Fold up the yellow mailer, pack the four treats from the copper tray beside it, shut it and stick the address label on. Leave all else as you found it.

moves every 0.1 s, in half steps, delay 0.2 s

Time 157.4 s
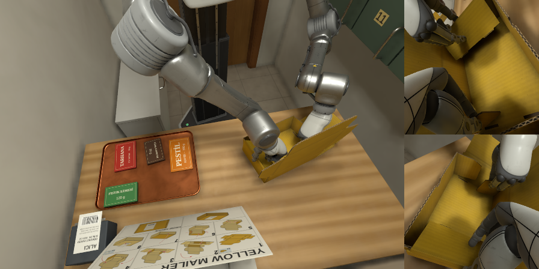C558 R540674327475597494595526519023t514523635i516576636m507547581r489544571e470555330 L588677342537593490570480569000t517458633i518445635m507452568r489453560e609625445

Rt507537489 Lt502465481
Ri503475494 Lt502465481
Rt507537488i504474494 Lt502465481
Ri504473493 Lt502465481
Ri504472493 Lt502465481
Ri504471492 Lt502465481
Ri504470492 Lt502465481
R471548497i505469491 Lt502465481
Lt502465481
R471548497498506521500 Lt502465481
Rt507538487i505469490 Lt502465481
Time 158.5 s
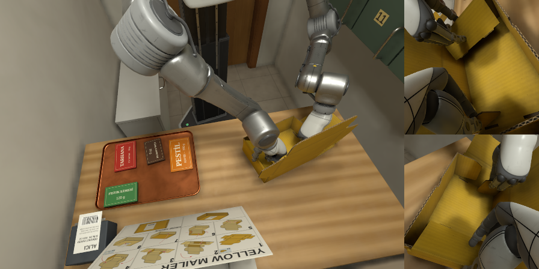C558 R540674327475597494594526520023t514523636i516576636m507547581r489544571e470555330 L588677342537593490570480569000t517458633i518445635m507452568r489453560e609625445

Lt502465481
Ri505469490 Lt502465481
Lt502465481
Lt502465481
Lt502465481
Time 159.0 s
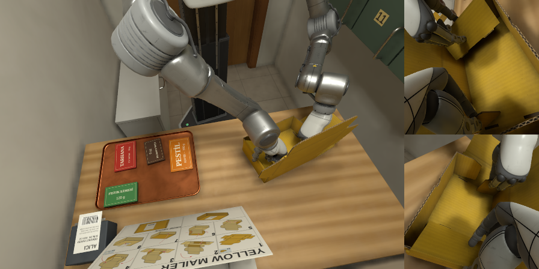C558 R540674326474596493595526519023t514522636i516575636m507547581r489544571e470555330 L588677342536593490570480569000t517458633i518445635m507452568r489453560e609625445

Lt502465481
R470546499 Lt502465481
R472546499i504469491 Lt502465481
R474546500 Lt502465481
Lt502465481
R472546499 Lt502465481
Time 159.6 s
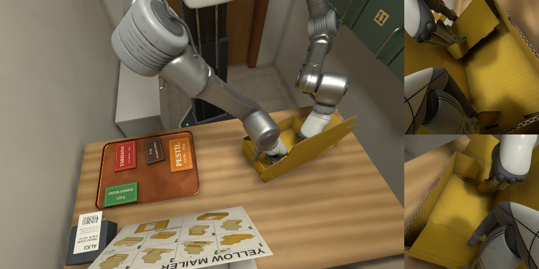C558 R540674327474596493595527518024t514521636i516574636m507547581r489544571e471555330 L588677342537593490570480569000t517458633i518445635m507452568r489453560e609625445

L499504497t502465481
Lt502465481
Lt502465481
Ri504471492 Lt502465481
Lt502465481
Rt507539487i504473492 Lt502465481
R478532500501506513500t507536488i504477493 Lt502465481
R490510503501506507500t506532489i503481494 Lt502465481
R492496503504506495500t506529490i503484495 Lt502465481
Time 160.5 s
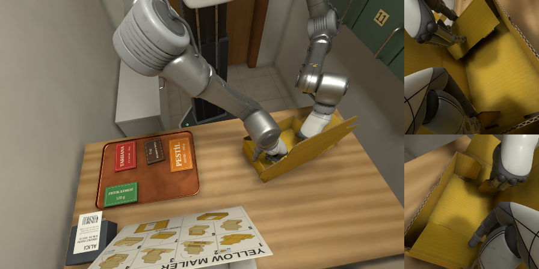C558 R540674327474596493594527519024t513520635i516574636m507547580r489544571e470555330 L588677342536593490570480569000t517458633i518445635m507452568r489453560e609625445

R490486504505504483500i502484495 L500506500t502465481
R484478502504504474500t505525492i502484496 L498506504t502465481
R483480504507502468500t504521493i501486496 L500508506t502465481
R486486503507502466500t503516495i501490497 L498510506t502465481
R491492501506502464500t502510497i501495498 L498512504t502465481
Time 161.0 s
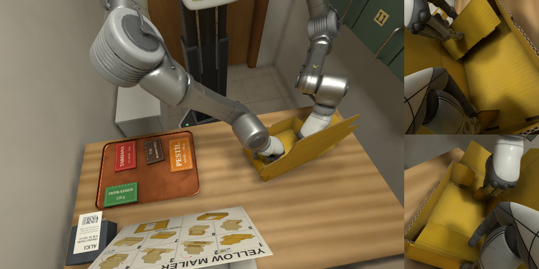C558 R538671327491600498598509518012t516532632i517571634m507547580r489544571e452560328 L587677341537593490570480569000t517458633i518445635m507452568r489453560e609625445

R493498501507500468500t501506499i500498500 L498512504t502465481
R496502500505500476500t500503500i500502501 Lt502464481
R500502500502500484500t499499501i499507502 L501510503t502465481
Rt499496501i499510502 Lt502465481
Rt499493502i499511502 Lt502465481
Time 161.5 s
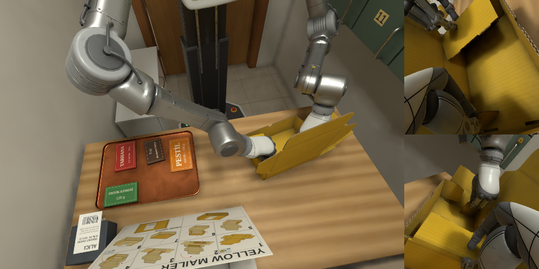C558 R537669327518598504597481517006t516535631i517568633m507547580r489544571e441566330 L587678341537592490570480569000t517458633i518445635m507452568r489453560e609625446

Rt498491502i499509501 Lt502465481
R499502502t498490501i500507500 Lt502465481
Rt499492501i500505500 Lt502465481
Rt499494500 Lt502465481
R497502503 Lt502465481
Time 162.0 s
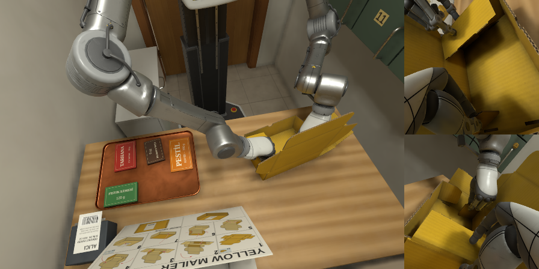C558 R538670327520598504596479518025t514524634i516582635m507547581r489544571e441566330 L587678341537592490570480569000t517458633i518445635m507452568r489453560e609625445

Lt502465481
Ri500499500 Lt502465481
Ri500498500 Lt502465481
Ri500497500 Lt502465481
R501502503499502502500t500502501 Lt502465481
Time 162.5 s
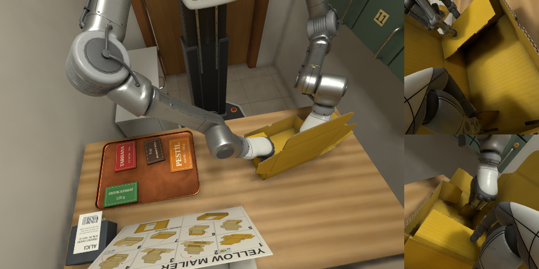C558 R537670327520598504596479518030t514520634i516585636m507547581r489544571e440567331 L587678341537592490570480569000t517458633i518445635m507452568r489453560e609625445

R504504506499506508500t501505501i500495500 Lt502465481
R506506511498508514500t501508500i500492500 Lt501465481
R506506511498508516500t501505500i501494500 Lt501465481
R506506511498504516500t501505500i501494500 Lt501465481
R507506509497502518500t500501499 Lt501465481
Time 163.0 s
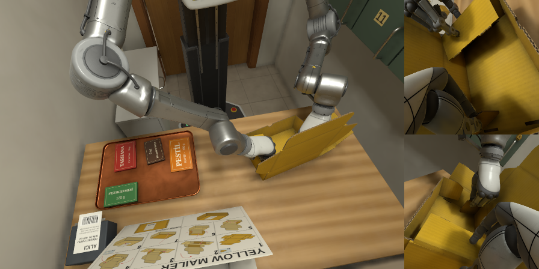C558 R538671328512599502598488513021t515526634i516579636m507547580r489544571e438573333 L587678341537592490570480569000t517458633i518445635m507452568r489453560e609625445

R505508509496500520500t501511497i502487497m500500498r500500498 Lt501465481
R501510507496500520500t502523493i503476493m500500496r500500497 Lt501465481
R499510508497500518500t503531490i504469489r500500497 Lt501465481
R496514509499500519500t502527492i503476492m500500497r500500497 Lt501465481
R494518508498500521500t502521494i503483495m500500497r500500497 Lt501465481
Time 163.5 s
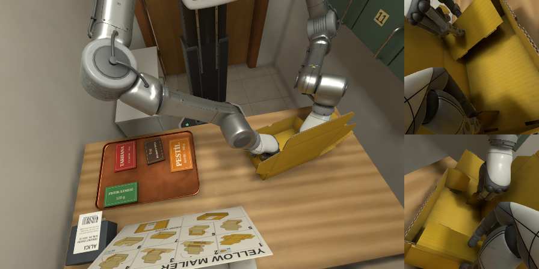C558 R538673329496600499599504512015t515528634i517571634m507547577r489544569e444571332 L587678341537592490570480569000t517458633i518445635m507452568r489453560e609625445

R492522508499502523500t501516496i502488497m500500497r500500497 L501510503t501465481
R487526510498502525500t501518495i502487497m500500497r500501497 Lt501465481
R498500499500500496500t501519495m500500497r500501497 L500500500500500500500t501465481
Rt501519495i502488498m500500497r500501497 Lt501465481
Rt502519495m500500497r500501497 Lt501465481
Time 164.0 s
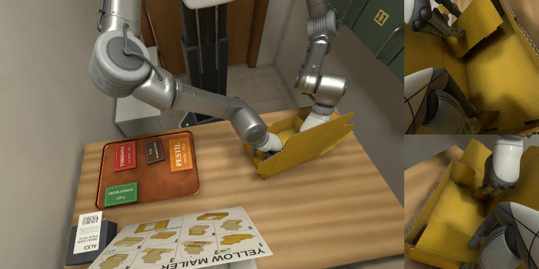C558 R539672330488599497598513513016t515526634i517570634m507547573r489545564e449569331 L587678341536593490570480569000t517458633i518445635m507452568r489453560e609625445

Rt501517495m500500497 Lt501465481
R499502502500500504500t501517495m500501498r500501498 Lt501465481
Rt501517495m500501498 Lt501465481i506529484
Rt501514497i501492498 Lt501465481
R497500503500502500500t501512497i501494498 Lt501465481
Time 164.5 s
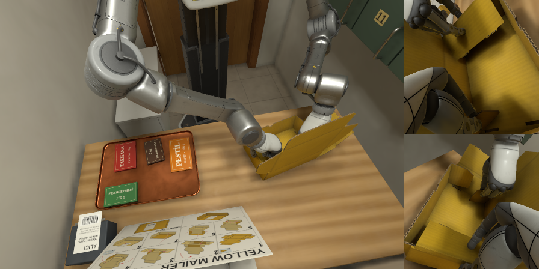C558 R539672329490599497599510513015t515527634i517569634m507548568r489546560e447569331 L587678341537592490570480569000t517458633i518445635m507452568r489453560e609625446

R488490502504502491500t500506498i500500499m500500503r500499503 Lt501465481
R481478503506504481500t499496500i500509501m499499506r500499506 Lt501465481
R479470509505514476500t498488501i499516502m499499511r500496508 Lt501465481
R479474515503524477500t497486501i499516502r500498508 Lt501465481
R482478518498532480500t499492500i500512500m500500506 Lt501465481
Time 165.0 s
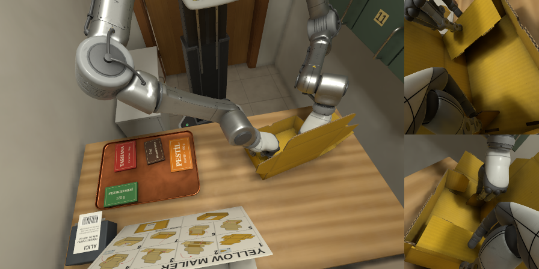C558 R537668330501600500600499509021t514525634i517577635m507547574r489544566e436573333 L587678341536593490570480569000t517458633i518445635m507452568r489453560e609625446

R483484519496536483500i500507500r500501503 Lt501465481
R485488520495538485500 Lt501465481
R489492521495538487500i500501500 Lt501465481
R489494521494538489500 Lt501465481
R491496522493538491500i500498500 Lt501465481
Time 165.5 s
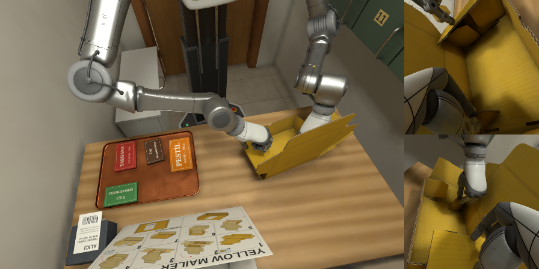C558 R533664334515599495596484478035t513517634i516589636m507547580r489544571e417598352 L587678341537592490570480569000t517458633i518445635m507452568r489453560e609625446

R491496522491538490500i500497500 Lt501465481
R493496523491538490500i500497500 Lt501465481
R493496523493538491500i500497500 Lt501465481
R493498523493538491500 Lt501465481
R493498523492538492500t500501500e520560593 Lt501465481
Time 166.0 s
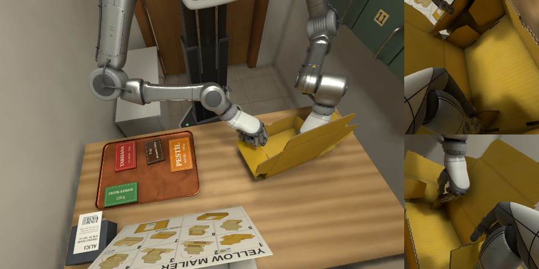C558 R531662339520597484582475449034t513516634i516586635m507547580r489544571e414618375 L587678341537592490570480569000t517458633i518445635m507452568r489453560e609625446

R495500524492538492500t500503500i500496500e527554591 Lt501465481
R495500522492538492500t500507499i500492499m500500497r500500497e532550591 Lt501465481
R495500522490540492500t500507499e538546591 Lt501465481
R495502522490540492500t500506499i501494499m500500496r500500497 Lt501465481
R497502518490538494500t499495501i500506501m500500502r500500502 Lt501465481
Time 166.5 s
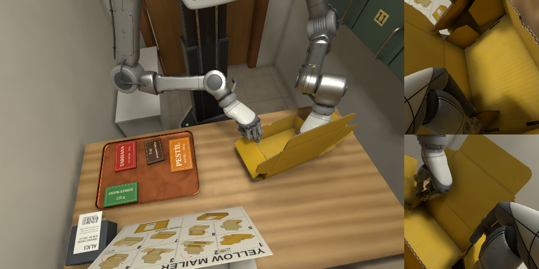C558 R530662344519594472558466426025t514522633i516579635m507547578r489544569e420632399 L587678341537592490570480569000t517458633i518445635m507452568r489453560e609625446

R499506517487536495500 Lt501465481
R501508518487536495500m500500504 Lt501465481
R502510516487538495500r500500501e553516561 Lt501465481
R501516513487536495500e552512547 Lt501465481
R502532512486532497500e548508537 Lt501465481
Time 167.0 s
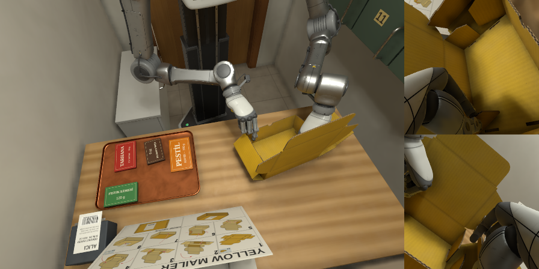C558 R529664347512590458529456415032t513517634i516584636m507547580r489544571e432638418 L587678341537592490570480569000t517458633i518445635m507452568r489453560e609625445

R501540509488528497500 Lt501465481
R500528506 Lt501465481
R499510502498506499500 Lt501465481
Lt501465481
Lt501465481
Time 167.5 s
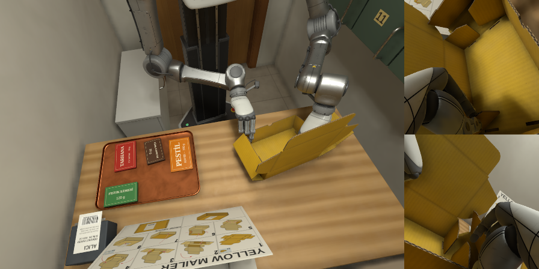C558 R529670349505586449511449415033t513517634i516584636m507547581r489544571e440640425 L587678341537593490570480569000t517458633i518445635m507452568r489453560e609625445

Lt500465481
Lt500465481
Lt500465481
R498496499 Lt500465481
Lt500465481
Lt500465481
R499500502 Lt500465481
Lt500465481
R500476504502498501500t500498500i500502500 Lt500465481
R503438510506496500500 Lt500465481
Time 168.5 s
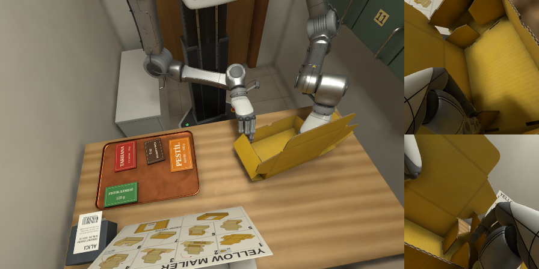C558 R529670349505586449511449415033t513517634i516584636m507547581r489544571e441640425 L587678341537593490570480569000t517458633i518445635m507452568r489453560e609625445

R486424503506496500500 Lt500465481
R457440489e468498493 Lt500465481
R434480477 Lt500465481
R427522472500500500500 Lt500465481
R437556479 Lt500465481
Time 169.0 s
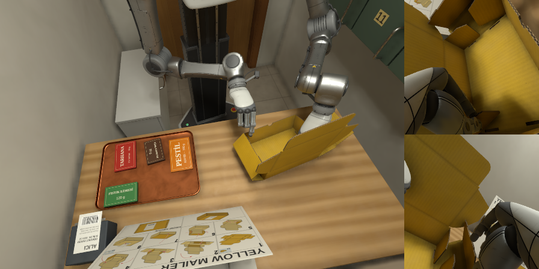C558 R524657348506588452513452413035t513515634i516586636m507547581r489544571e435639425 L587678341536593490570480569000t517458633i518445635m507452568r489453560e609625445

R460578488e459492494 Lt500465481
R482576497 Lt500465481
R499558502 L499502502t500465481
R510530506 Lt500465481
R518508509 Lt500465481
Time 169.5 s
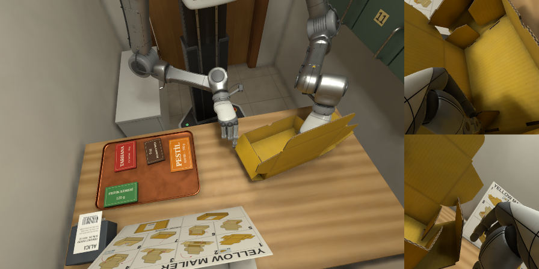C558 R513673344506588452513452413035t513515634i516586636m507547581r489544571e426638425 L587678341537592490570480569000t517458633i518445635m507452568r489453560e609625445

R524492510 Lt500465481
R530486512 Lt500465481
R535484514 Lt500465481
R537488515 Lt500465481
R535492514 Lt500465481
